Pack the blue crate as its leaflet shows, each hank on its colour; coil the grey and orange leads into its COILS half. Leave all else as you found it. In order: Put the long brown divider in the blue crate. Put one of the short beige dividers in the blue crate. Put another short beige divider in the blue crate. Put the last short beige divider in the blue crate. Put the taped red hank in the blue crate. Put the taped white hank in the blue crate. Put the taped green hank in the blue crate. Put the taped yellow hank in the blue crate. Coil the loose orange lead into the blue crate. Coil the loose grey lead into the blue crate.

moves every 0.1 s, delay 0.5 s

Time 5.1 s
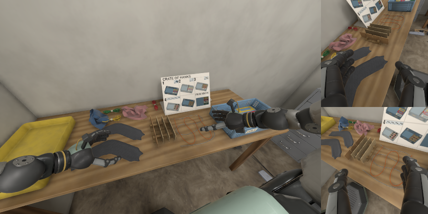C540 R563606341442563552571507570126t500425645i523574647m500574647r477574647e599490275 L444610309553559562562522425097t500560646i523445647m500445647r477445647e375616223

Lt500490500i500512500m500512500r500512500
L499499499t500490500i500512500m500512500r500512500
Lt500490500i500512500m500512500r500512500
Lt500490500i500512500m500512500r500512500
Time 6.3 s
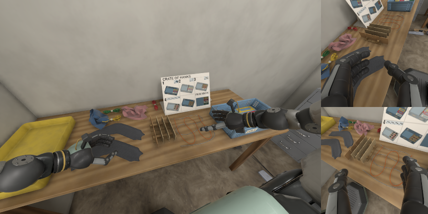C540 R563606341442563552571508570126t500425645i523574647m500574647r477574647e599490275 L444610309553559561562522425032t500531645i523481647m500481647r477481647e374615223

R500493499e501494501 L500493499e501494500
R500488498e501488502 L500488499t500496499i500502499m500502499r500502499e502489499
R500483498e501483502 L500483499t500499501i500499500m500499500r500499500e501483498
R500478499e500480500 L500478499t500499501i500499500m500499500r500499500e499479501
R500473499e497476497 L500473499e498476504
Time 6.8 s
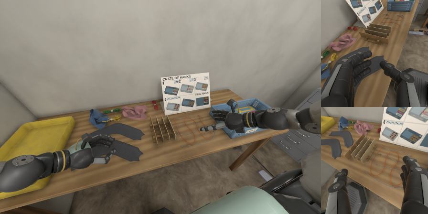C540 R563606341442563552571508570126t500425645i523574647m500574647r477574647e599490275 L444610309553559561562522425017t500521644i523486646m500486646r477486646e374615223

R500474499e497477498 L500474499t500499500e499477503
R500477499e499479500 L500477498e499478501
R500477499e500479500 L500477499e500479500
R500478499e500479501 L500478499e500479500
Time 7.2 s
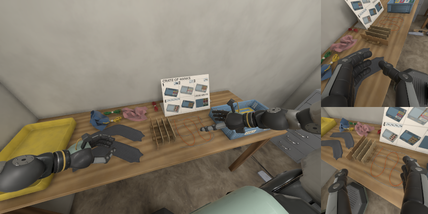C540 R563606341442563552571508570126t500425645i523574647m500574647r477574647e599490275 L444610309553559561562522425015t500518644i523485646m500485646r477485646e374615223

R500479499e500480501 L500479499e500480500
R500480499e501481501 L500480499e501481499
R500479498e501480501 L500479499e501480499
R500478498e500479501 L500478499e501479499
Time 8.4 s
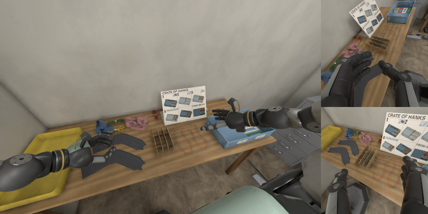C540 R563605341442563552571507570126t500425645i523574647m500574647r477574647e598489274 L444608309553559561562522425016t500518645i523484647m500484647r477484647e374614224

R500485499e504484506 L500485498e504485495
R500491499e503490504 L500490498e503491496
Re500496501 Le501496499
L500499499
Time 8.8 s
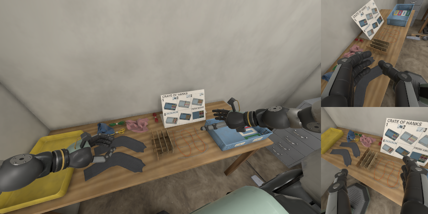C540 R563605341442563552571507570126t500425645i523574647m500574647r477574647e598489273 L444608309553559561562522425016t500518645i523484647m500484647r477484647e374614224

hold
hold
R500498498
B500499500
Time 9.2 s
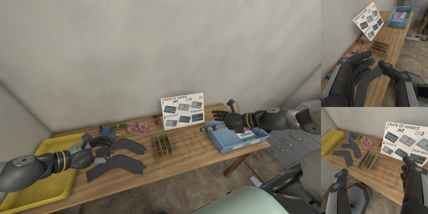C540 R563607341442563552571508570126t500425645i523574647m500574647r477574647e600491275 L444610309553559561562522425016t500518645i523484647m500484647r477484647e375616223

B501493499
B502483496
B502471494
B503461492
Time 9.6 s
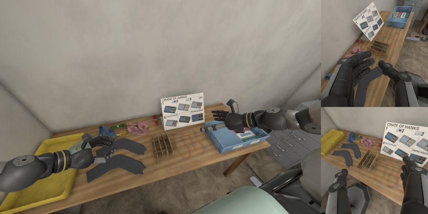C540 R563607341442563552571508570126t500425645i523574647m500574647r477574647e600491275 L444610309553559561562522425016t500518645i523484647m500484647r477484647e375616223

B504452490
B504445488
B504440488
B505437487
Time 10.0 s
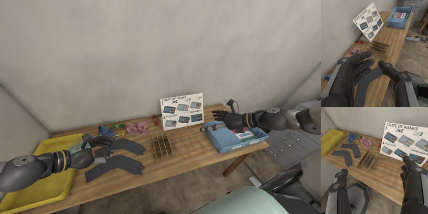C540 R563606341443563552571507570126t500425645i523574647m500574647r477574647e602491276 L445610309554558561562522425016t500518645i523484647m500484647r477484647e377616224

B505439487
B505441487
B504445489
B504452490
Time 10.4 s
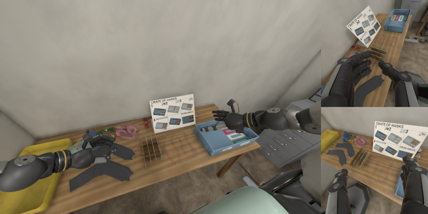C540 R563607341442563552571508570126t500425645i523574647m500574647r477574647e600491275 L445610309553559561562522425016t500518645i523484647m500484647r477484647e375616223

B503460492
B502470494
B501482496
B501493498
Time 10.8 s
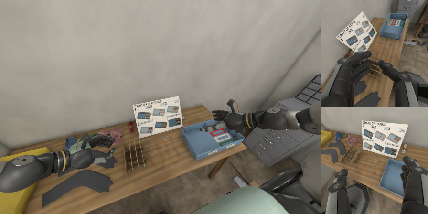C540 R563607341442563552571508570126t500425645i523574647m500574647r477574647e599491274 L444610309553559561562522425016t500518645i523484647m500484647r477484647e374616223

hold
hold
hold
hold
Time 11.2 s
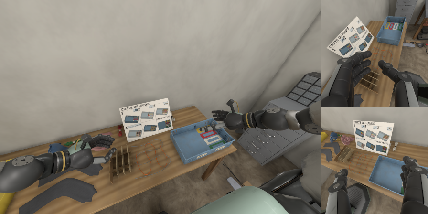C540 R562607340442563552571508570126t500425645i523574647m500574647r477574647e598490274 L443610308553559561562522425016t500518645i523484647m500484647r477484647e373615222

hold
hold
hold
hold
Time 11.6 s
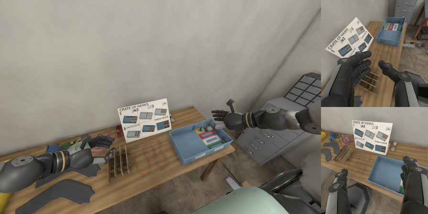C540 R562606341442563552571507570126t500425645i523574647m500574647r477574647e600490275 L444610309553559561562522425016t500518645i523484647m500484647r477484647e375616223

L485505510501491494500e500503479
L471510522503481489500e512517465
L465514524503477487500e526528465
L466517523503476487500
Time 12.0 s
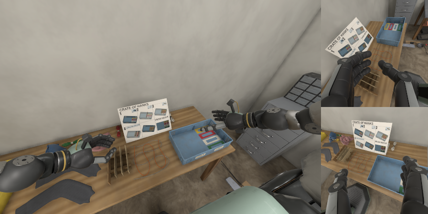C540 R563607341442563552571508570126t500425645i523574647m500574647r477574647e599491275 L444610309553559561562522425016t500518645i523484647m500484647r477484647e374616223

L468521521503475487500
L471523518502476488500
L471528515497477491500
L471534513492479495500
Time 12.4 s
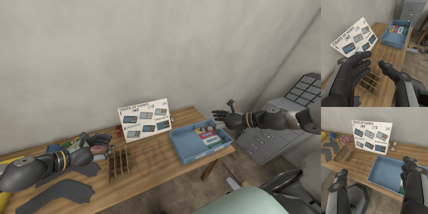C540 R563607341442563552571508570126t500425645i523574647m500574647r477574647e600491275 L439612314549554569573518434016t500518645i523484647m500484647r477484647e376618216

L473539511487481498500
L475544508484481499500
L478548503482482499500
L482553499482483499500
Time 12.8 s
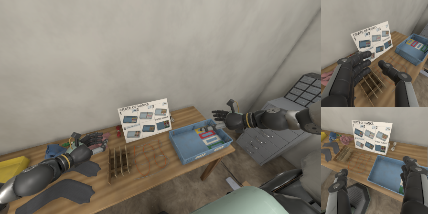C540 R563607341442563552571508570126t500425645i523574647m500574647r477574647e600491275 L425621324532544584593504463016t500518645i523484647m500484647r477484647e392631204

L483555497482483500500e524513517
L484555495482483500500e544520519
L486555496482483499500e546518517
L488553496483484499500e524508514
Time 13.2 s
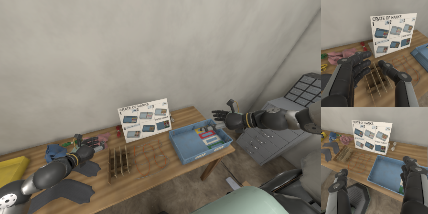C540 R563607341442563552571507570126t500425645i523574647m500574647r477574647e600491275 L412638329509557581600496492016t500518645i523484647m500484647r477484647e397635206

L492533496489490500500e503500508
hold
hold
hold
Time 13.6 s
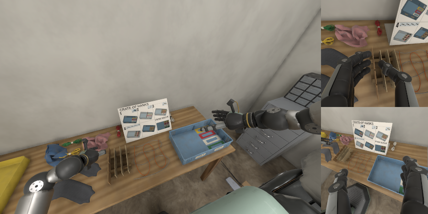C540 R563607341442563552571507570126t500425645i523574647m500574647r477574647e600491275 L404662328491577563598496519016t500518645i523484647m500484647r477484647e408640213

L500499499500500500500
hold
L503504503
L509513508
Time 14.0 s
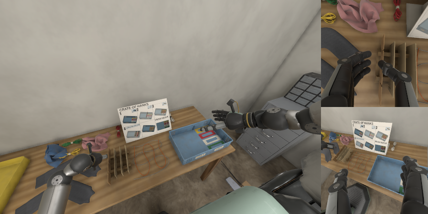C540 R563607341442563552571508570126t500425645i523574647m500574647r477574647e599491274 L400677327483587547594500534016t500518645i523484647m500484647r477484647e414642216

L513519510
L513521510500501500500
L510519508
L506515504500500500500
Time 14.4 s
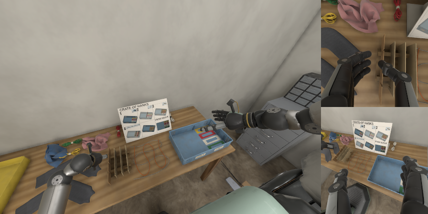C540 R563607341442563552571508570126t500425645i523574647m500574647r477574647e599491275 L400677327483587547594500534016t500518645i523484647m500484647r477484647e414642216

L503513501
L501512499
L500512498
L500513499
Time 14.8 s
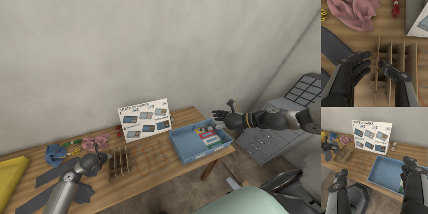C540 R563607341442563552571508570126t500425645i523574647m500574647r477574647e600491275 L405685331483587547594500533016t500518645i523484647m500484647r477484647e407639218

L500510499
L499504499
hold
hold
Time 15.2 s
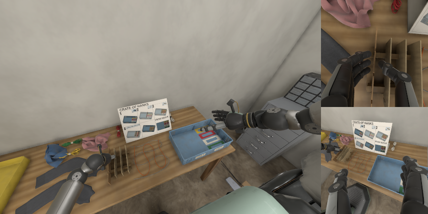C540 R563607341442563552571508570126t500425645i523574647m500574647r477574647e599491275 L407691332483587546594500533016t500518645i523484647m500484647r477484647e404638218

hold
Lt500496500i500503500m500503500r500503500
Lt500495500i500505500m500505500r500505500
Lt500495500i500505500m500505500r500505500
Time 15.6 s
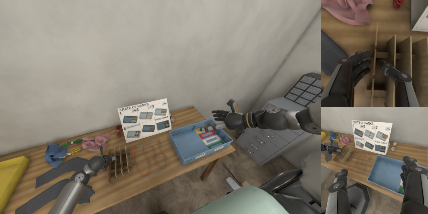C540 R563607341442563552571508570126t500425645i523574647m500574647r477574647e599491275 L407696333483587547594500533016t500518645i523484647m500484647r477484647e403638218

Lt500495500i500505500m500505500r500505500
Lt500495500i500505500m500505500r500505500
Lt500495500i500505500m500505500r500505500
Lt500495500i500505500m500505500r500505500
Lt500495498i500502499m500502499r500502499
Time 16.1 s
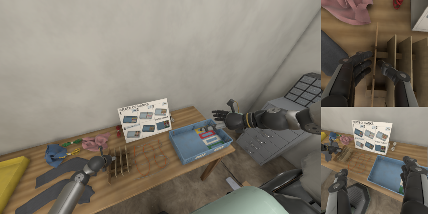C540 R563607341442563552571508570126t500425645i523574647m500574647r477574647e599491275 L407696332483587547594500533010t500515645i523487647m500487647r477487647e403638218

Lt500486492i500507496m500507496r500507496
Lt500478486i500511494m500511494r500511494
L500493499t500476486i500513494m500513494r500513494e498499502
L500483499t500477486i500513494m500513494r500513494
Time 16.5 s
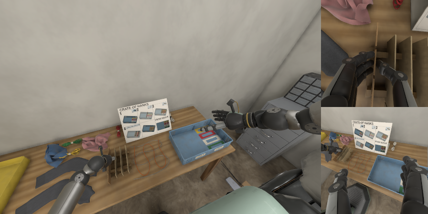C540 R563607341442563552571508570126t500425645i523574647m500574647r477574647e599491275 L407696332483587547594500533001t500510645i523492647m500492647r477492647e403638218

L500473495
L500468489e522510493
L498467487e532513494
L495466488e537512501
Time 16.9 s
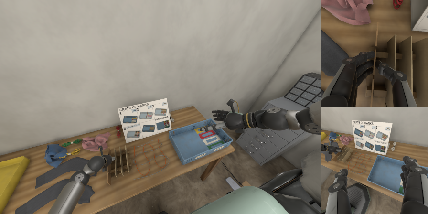C540 R563607341442563552571508570126t500425645i523574647m500574647r477574647e599491275 L407695332483587547594500533000t500508644i523493646m500493646r477493646e403638218

L493470502500494500500
L491475523500484500500
L492482533499477501500
L497489527498475503500
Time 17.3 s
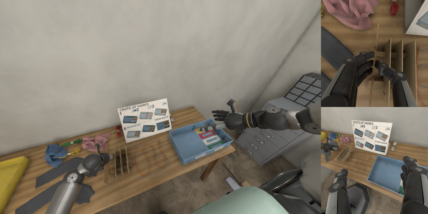C540 R563607341442563552571508570126t500425645i523574647m500574647r477574647e600491274 L407684330483587547594500533000t500508644i523493646m500493646r477493646e407640216

L505494510496475505500
L511497489494475506500e479484525
L512498482495481505500e484488516
L506500488497491503500
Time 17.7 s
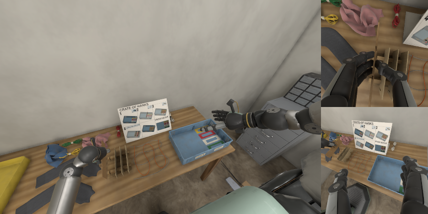C540 R563607341442563552571508570126t500425645i523574647m500574647r477574647e599491275 L403672335476587544588500547000t500508644i523493646m500493646r477493646e415642223

hold
hold
hold
L500499499
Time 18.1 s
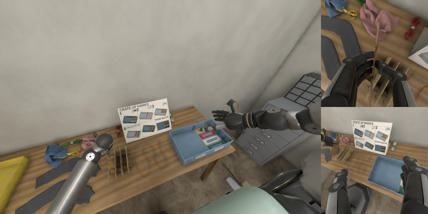C540 R563607340442563552571508570126t500425645i523574647m500574647r477574647e600491274 L406670336457587525565510576000t500508644i523493646m500493646r477493646e405635236

hold
R500499498 B501496497
B501488492
B502479486
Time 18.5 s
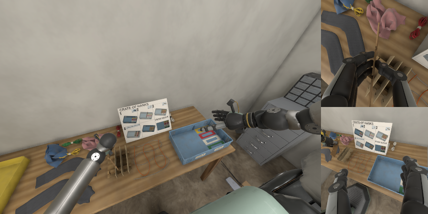C540 R563607341442563552571508570126t500425645i523574647m500574647r477574647e599491274 L406670335454586522561513578000t500508644i523493646m500493646r477493646e403633239

B503471480
B503463474
B503457470
B504451467
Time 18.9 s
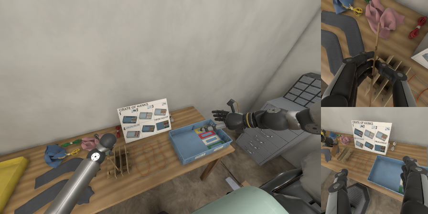C540 R563606341442563552571507570126t500425645i523574647m500574647r477574647e600491275 L407670335454586522561512578000t500508644i523493646m500493646r477493646e404633239

Lt500478488 B504446463
B504441459
B504438456
B504437456
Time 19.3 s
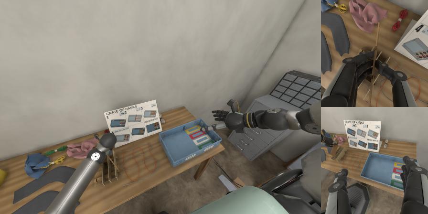C540 R563607341442563552571507570126t500425645i523574647m500574647r477574647e598491275 L407670335454586522561512578000t500508644i523493646m500493646r477493646e402633237

B504435455
B505434455
B505437456
B504440458
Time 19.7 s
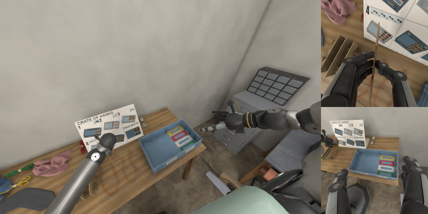C540 R563607341442563552571507570126t500425645i523574647m500574647r477574647e596491274 L407670335454586522561512578000t500508644i523493646m500493646r477493646e401633236

B503443460
B504448464
B504453467
B503460472
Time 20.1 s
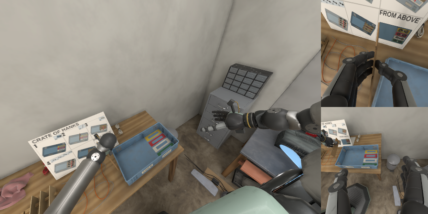C540 R563607340442563552571508570126t500425645i523574647m500574647r477574647e595491274 L407670335454586522561513578000t500508644i523493646m500493646r477493646e399633235

B503466477
B502474482
B502483488
B501492494
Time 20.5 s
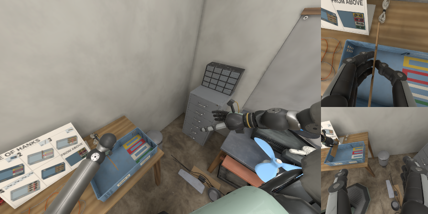C540 R562607340442563552571508570126t500425645i523574647m500574647r477574647e595490274 L406670334454586522561513578000t500508644i523493646m500493646r477493646e400633236

hold
hold
hold
hold
